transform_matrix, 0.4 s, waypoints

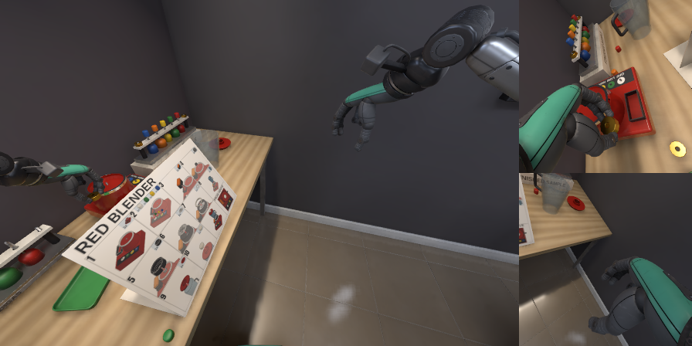R 497 -218 367, -1 1 -100, 97 26 -1, 63, tips 15 7 125, 24 85 125, 6 85 125, -10 40 66, -22 39 59. L 485 515 178, 1 -1 -100, -100 3 -1, 23, tips 16 -26 124, 24 -63 125, 6 -64 125, -10 -43 56, -22 -41 51. Base. Head 0 36. Camera 111 0 568, 78 0 -63, 0 -100 0
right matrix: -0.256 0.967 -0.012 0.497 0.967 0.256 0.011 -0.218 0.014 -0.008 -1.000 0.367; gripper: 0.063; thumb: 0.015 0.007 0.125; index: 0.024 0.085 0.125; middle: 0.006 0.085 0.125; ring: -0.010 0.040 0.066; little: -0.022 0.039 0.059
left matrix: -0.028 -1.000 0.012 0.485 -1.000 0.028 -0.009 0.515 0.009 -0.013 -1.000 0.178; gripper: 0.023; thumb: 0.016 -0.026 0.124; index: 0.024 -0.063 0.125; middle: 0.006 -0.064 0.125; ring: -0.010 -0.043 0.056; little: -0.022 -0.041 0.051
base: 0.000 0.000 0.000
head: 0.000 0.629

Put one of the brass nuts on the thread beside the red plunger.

right matrix: -0.256 0.967 -0.011 0.497 0.967 0.256 0.011 -0.218 0.013 -0.008 -1.000 0.367; little: -0.021 0.039 0.059
left matrix: 0.408 -0.913 0.013 0.455 -0.913 -0.408 -0.008 0.583 0.012 -0.009 -1.000 0.177; gripper: 0.008; thumb: 0.016 -0.039 0.121; index: 0.023 -0.056 0.123; middle: 0.006 -0.058 0.123; little: -0.021 -0.041 0.051
head: -0.003 0.626
